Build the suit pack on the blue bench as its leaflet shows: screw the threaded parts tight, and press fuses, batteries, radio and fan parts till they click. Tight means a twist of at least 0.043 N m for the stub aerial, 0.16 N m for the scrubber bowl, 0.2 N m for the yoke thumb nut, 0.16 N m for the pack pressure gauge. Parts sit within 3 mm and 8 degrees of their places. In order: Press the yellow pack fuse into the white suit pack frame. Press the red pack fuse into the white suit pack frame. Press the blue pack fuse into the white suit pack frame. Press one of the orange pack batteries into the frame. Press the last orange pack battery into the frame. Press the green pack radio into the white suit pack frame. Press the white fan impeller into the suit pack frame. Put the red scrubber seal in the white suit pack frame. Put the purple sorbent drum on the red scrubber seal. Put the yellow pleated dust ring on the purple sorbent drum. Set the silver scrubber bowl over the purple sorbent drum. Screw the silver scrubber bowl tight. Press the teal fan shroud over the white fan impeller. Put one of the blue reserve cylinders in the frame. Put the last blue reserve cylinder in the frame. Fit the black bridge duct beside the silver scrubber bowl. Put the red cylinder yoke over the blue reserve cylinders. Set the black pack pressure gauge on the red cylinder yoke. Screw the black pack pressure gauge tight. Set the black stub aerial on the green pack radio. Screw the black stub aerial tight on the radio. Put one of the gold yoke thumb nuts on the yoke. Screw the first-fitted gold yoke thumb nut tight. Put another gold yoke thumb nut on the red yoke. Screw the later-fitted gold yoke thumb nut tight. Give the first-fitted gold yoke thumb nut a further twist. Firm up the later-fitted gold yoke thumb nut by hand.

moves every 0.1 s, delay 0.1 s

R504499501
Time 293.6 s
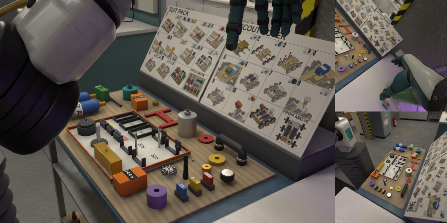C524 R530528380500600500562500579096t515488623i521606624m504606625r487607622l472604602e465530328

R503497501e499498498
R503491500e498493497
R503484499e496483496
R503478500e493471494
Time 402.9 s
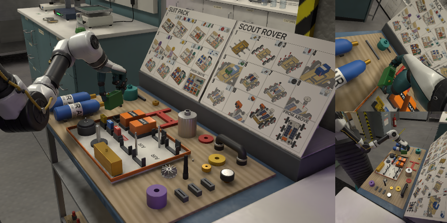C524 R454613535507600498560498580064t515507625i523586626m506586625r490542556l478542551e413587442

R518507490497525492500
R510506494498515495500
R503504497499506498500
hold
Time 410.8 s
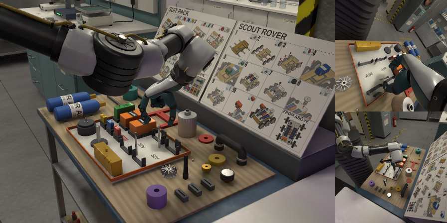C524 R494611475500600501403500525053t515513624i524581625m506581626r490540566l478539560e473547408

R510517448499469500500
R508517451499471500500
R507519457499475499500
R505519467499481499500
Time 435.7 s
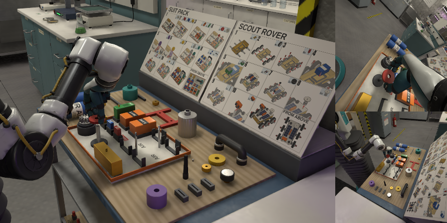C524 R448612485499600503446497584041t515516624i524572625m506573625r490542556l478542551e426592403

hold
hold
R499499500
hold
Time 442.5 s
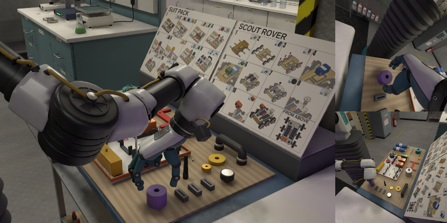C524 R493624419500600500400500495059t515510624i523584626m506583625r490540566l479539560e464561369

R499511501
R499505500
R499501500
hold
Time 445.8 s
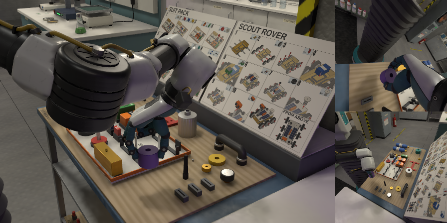C524 R486605428501600500401500515041t515517624i524573626m506573625r490542556l478542551e472541362

R467499548502520500500
R468499547502521500500
R468499547502521500500
R467499548501520499500
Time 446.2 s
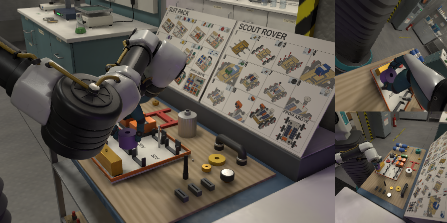C524 R473605448501600502410500543040t515518624i524572625m507573625r490543556l478542551e466556367

R467499548501520499500
R467498547501520499500
R468498546501519499500
R471501543501518499500
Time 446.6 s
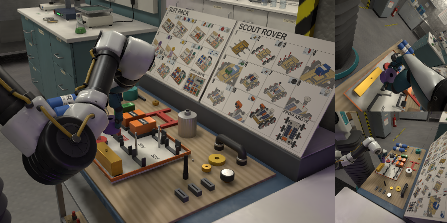C524 R459605468502600502427500568040t515518624i524572625m507573625r490543556l478542551e450579382

R475506536501517499500
R481508526501513499500
R490506512
R497504502
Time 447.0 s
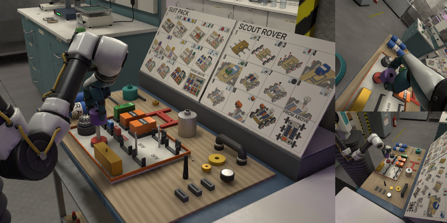C524 R449607484503600503445499584040t515518624i524572625m507573625r490543556l478542551e427592402

Rt501513498i499494499m500494499
hold
hold
hold
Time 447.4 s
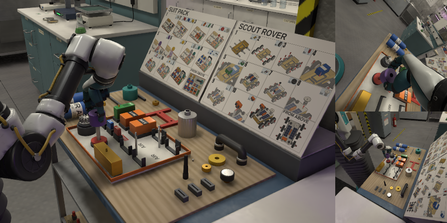C524 R448609484503600503446499584041t515517624i524573626m507574625r490543556l478542551e425593403

R498502501498500501500
R499507502496499503500
R499511502
R499514501
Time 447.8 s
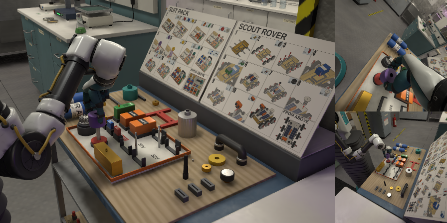C524 R448610485501600500445501584041t515517624i524573626m507574625r490543556l478542551e425593404

R499518500
R499521499
R499519500
R499514500
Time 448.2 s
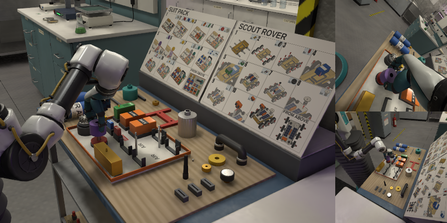C524 R448620485501600500445501584041t515518624i524573626m507574625r490543556l478542551e422594403

R499507500m499493498
R499502500
hold
R499499500499500500500m500493498
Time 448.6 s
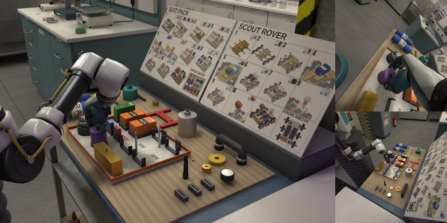C524 R448623485501600500445501584041t516517624i524573626m506574625r490543556l478542551e421594403

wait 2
Rt501510499i500495499m500495499
Rt500503500i500498500m500498500
Rt500499500i500501500m500501500
Rt500497500i500503500m500503500
Rt500495500i500505500m500505500
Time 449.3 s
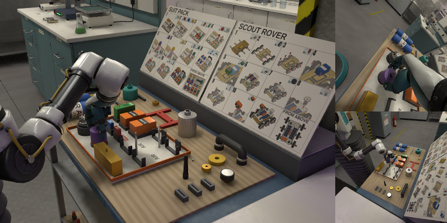C524 R448623485501600499445501584043t516516625i524574626m506574625r490543556l478542551e421594403

Rt500491500i500511500m500510500r500498504l500499504
R499499500t500495500i500508500m500508500r500499503l500499503
Rm500504500r500498507l501498506
R499498500r500499504l500499503
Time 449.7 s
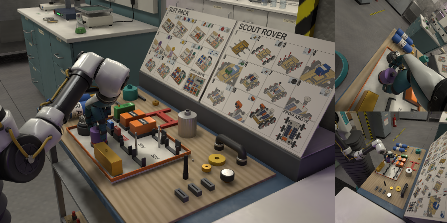C524 R448623485501600499445501584060t516509625i524584626m506584625r490542559l478541554e421594403

R499495500t499501500r500500504l500500503
R499491500r500500502l500500502
R499484501r500500502
R499479501
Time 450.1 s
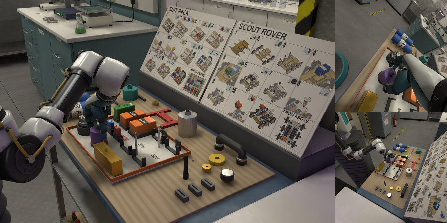C524 R448621485501600499445501584059t515510625i524584626m506584625r490541564l478540558e422594403

R499484500r500500502l501500501
Rr500499501
R499498500r500499501
hold
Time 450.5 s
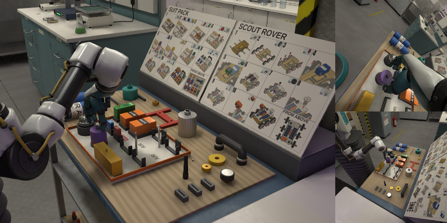C524 R448616485501600499445501584059t515510625i524584626m506584625r490540566l479539559e423593404

R500496500500502500500t500501500m500499500
R509485498500511500500t501505500i500498500m500497500r500500499
R519475495500521499500t500501500i500499500m501500500r500501500
R528480492500527500500t500499500m500501500r500500501
R533491491500530500500r500500501
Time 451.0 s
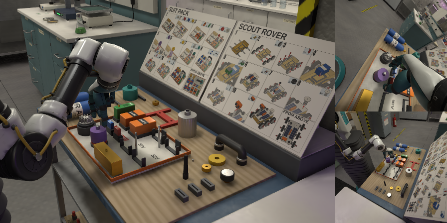C524 R454609483501600499464501593055t515512625i524583626m506582625r490540566l479539559e429592399

R536497490500531500500
R536498490501531499500
R537499491501531499500
R537499491500531500500
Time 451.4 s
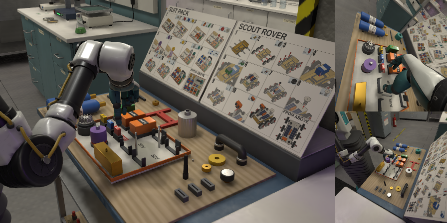C524 R468608480500600499503501600058t515510625i524583626m506583625r490540566l479539559e434590392

R536499491500531500500
R536499491500531499500
R537499490499532499500
R537499490499532499500
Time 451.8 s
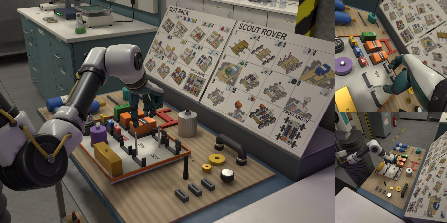C524 R484608476499600500547501588058t515510625i524583626m506583625r490540566l479539559e438588389

R537499491500531499500
R537499491500531499500
R537499490499531499500
R536499490499532499500
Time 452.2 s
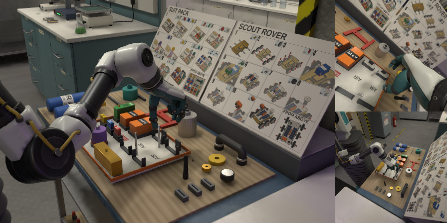C524 R503608471499600500585501552058t515510625i524583626m506583625r490540566l479539559e441586396

R536499491499531500500
R536499491500531500500
R537499490500532499500
R535500490499531499500
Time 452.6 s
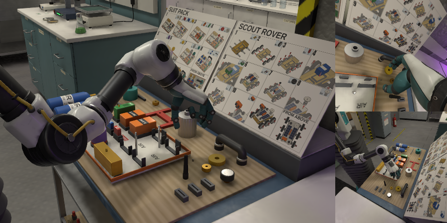C524 R517608467499600501599501515058t515510625i524583626m506583625r490540566l479539559e445583403

R533505491499531500500
R529513493499529500500
R518521495499521499500
R507526498499514499500
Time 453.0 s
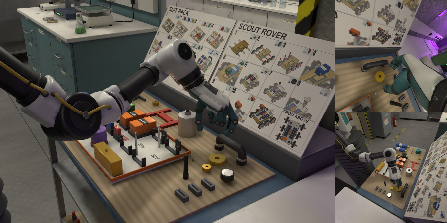C524 R532611464499600501595501470058t515510625i524583626m506583625r490540566l479539559e450577416

R500528499500509500500
R498525500500506500500
R498516499
R498507500
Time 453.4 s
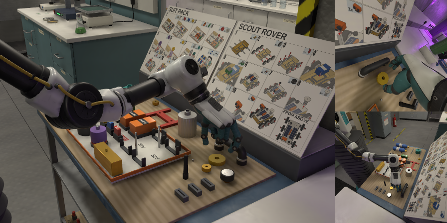C524 R534623463500600500589500455058t515510625i524583626m506583625r490540566l479539559e449574422

hold
R498499500
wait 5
R499498499
hold
hold
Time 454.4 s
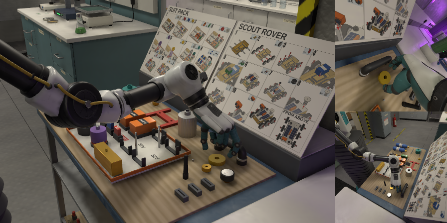C524 R534626463500600500589500455058t515510625i524583626m506583625r490540566l479539559e449575423

R498497499
hold
R498499499
R498508500
R498516501
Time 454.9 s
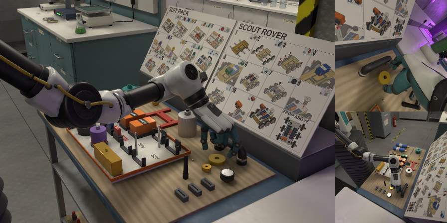C524 R534626463500600500589500455058t515510625i524583626m506583625r490540566l479539559e448575423

R498516501
R498511500
R498505499
hold
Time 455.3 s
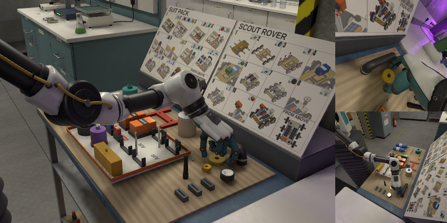C524 R534632463500600500589500455058t515510625i524583626m506583625r490540566l479539559e448574425

hold
Rt500505500i500495500m500495500
hold
Rm500495500
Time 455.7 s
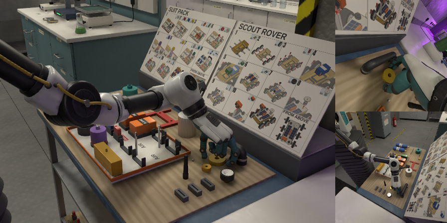C524 R534633463500600500589500455051t515514625i524580626m506580625r490540566l479539559e448574425

Rt500504500i500495500m500495500
Rt500504500i500495500m500495500
Rt500504500i500494500m500495500
Rt500505500i500494500m500495500
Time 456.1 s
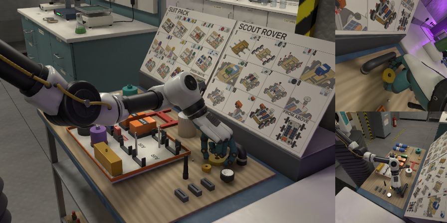C524 R534633463500600500589500455043t515516625i524575626m506574626r490540566l479539559e448574425

Rt500501500i500498500m500499500
Rt500506499i499497499m500498499r500500499
Rt501510498i499495498m500497498r500500497l500500498
Rt501513498i499494499m500495499
Rm500495499r500500497l501500497
R499496500i499494499r500500497
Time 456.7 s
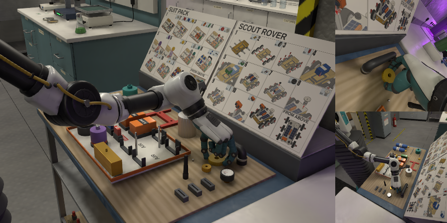C524 R534633463500600500589500455041t515517624i524574625m506574625r490540564l479539557e448574425

R499493500r500500497l501501498
R499486500m500495499r500500497l500500498
R499478499
R499478499r500500497l500500498
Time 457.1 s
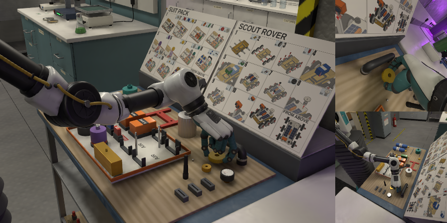C524 R534629463500600500589500455041t515518624i523574625m506573625r490540560l479540555e448575424

hold
R498496499
Ri500494499r500501498l500501498
hold
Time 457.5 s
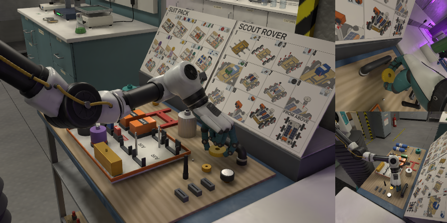C524 R534625463500600500589500455041t515518624i523574625m506573625r491540558l479540553e448575423

R499486500500498500500
R499463500500494500500r499501499l500501499
R493451501500488500500
R481453503500480500500
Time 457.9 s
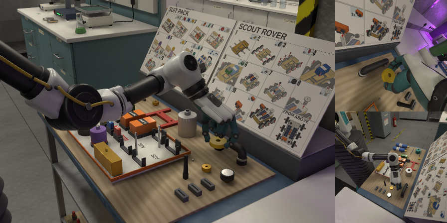C524 R533613463500600500593500463041t515518624i524574625m506573625r490541556l478542551e450576419

R469467507500473500500t500512498r500502500
R461483510500469500500
R456495511500467500500
R454499512500467500500
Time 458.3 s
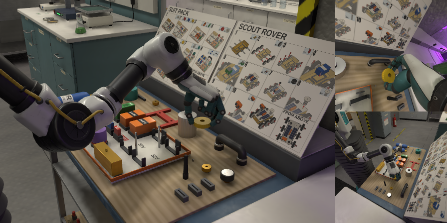C524 R521605466501600500600499500041t515518624i524574625m506573625r490543556l478542551e447581410

R454499511500467501500
R454499512500467501500
R455499512500467501500
R455500512500467500500
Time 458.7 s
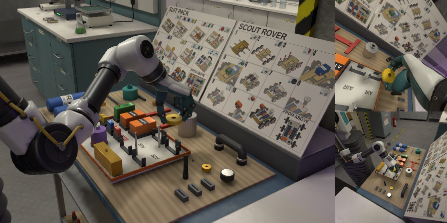C524 R499605472501600499586500551041t515518624i524574625m506574625r490543556l478542551e438588397

R454500512500467500500
R454500512500467501500
R453499513500466501500
R454499513500467501500
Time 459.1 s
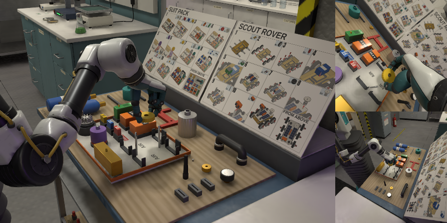C524 R480605476502600499551500586041t514518624i524574625m506574625r490543556l478542551e432591393

R455500512500467501500
R454500513500467501500
R455500513500467500500
R455501513500467500500
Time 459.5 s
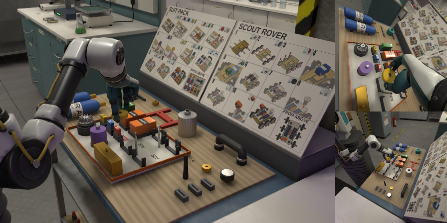C524 R463605480502600499511500599041t514518624i524574625m506574625r490543556l478542551e427593395

R461507511500470501500t502512498m500494498
R471517508500476501500
R483519505500485501500
R492513502500493501500
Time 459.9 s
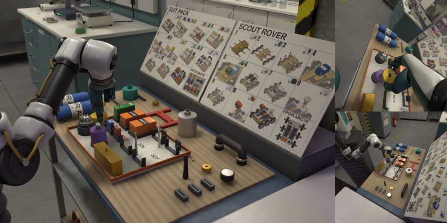C524 R449610484502600500472501596041t515518624i524574625m506573625r490543556l478542551e419595402

hold
R499501500
hold
hold
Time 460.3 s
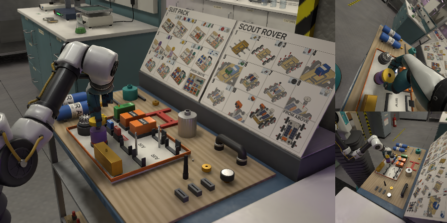C524 R449613484502600500469500595041t516518624i524574625m506573625r490543556l478542551e418595402

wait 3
R499499501
hold
R499499501
hold
hold
R499501501
R499504502t500512498
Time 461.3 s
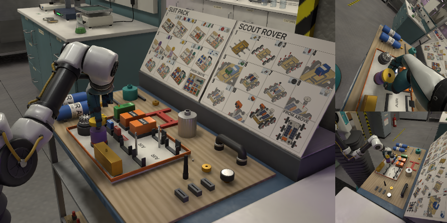C524 R449613485502600500469500595041t516518624i524574625m506573625r490543556l478542551e418595402

R499506502
R499506501499500500500
R499506500
R499506500500500500500
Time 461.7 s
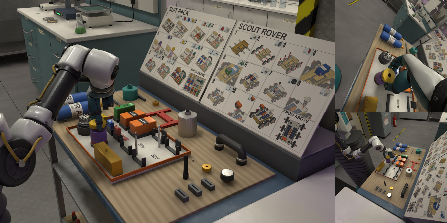C524 R448615485501600500469501595041t515518624i524574625m506573625r490543556l478542551e417595402

R499504500
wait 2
Rt500509499i499495500m500496499
Rt500503500i500498500m500499500
Rt500499500i500501500m500501500
Rt500497500i500503500m500503500
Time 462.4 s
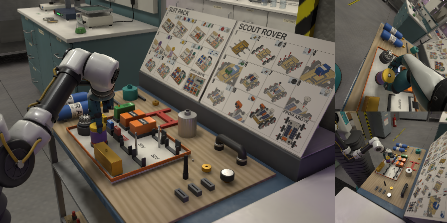C524 R448617485501600500469501595042t515517625i524574626m506574625r490543556l478542551e416595402

R499499500t500495500i500505500m500505500
Rt500492500i500508500m500509500r500498503l500498504
Rt500495500m500507500r500499503l500499503
Rt500498500r500498507l501498505
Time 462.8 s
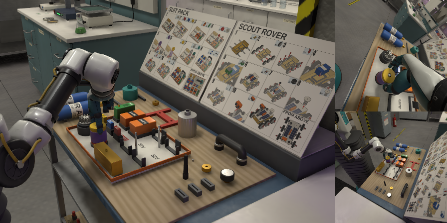C524 R448618485501600500469501595058t515509625i524582626m506582625r490542559l478540553e416595402

R499498500t500501500r500500504
R499495500r500500504l500500502
R499492500r500500502l500500502
R499486501r500500502l500499502
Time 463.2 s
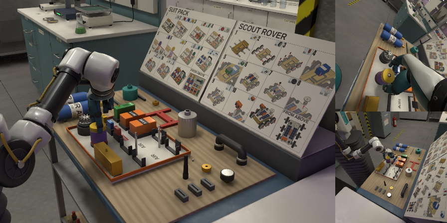C524 R449617485501600500469501595058t515510625i524583626m506583625r490541563l478540556e417595402

R499481501l501499503
R499486500r500499501
R499494500r500499501
Rr500499501
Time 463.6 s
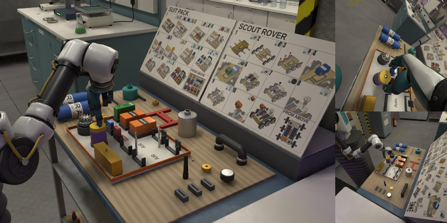C524 R449611485501600500469501595058t515510625i524583626m506583625r490541565l479539559e418595403

hold
R502499501500501500500t500494500i499506500m500506500
R518497506500504500500m500507500
R536495511500508500500i500505500
R546495514500511500500
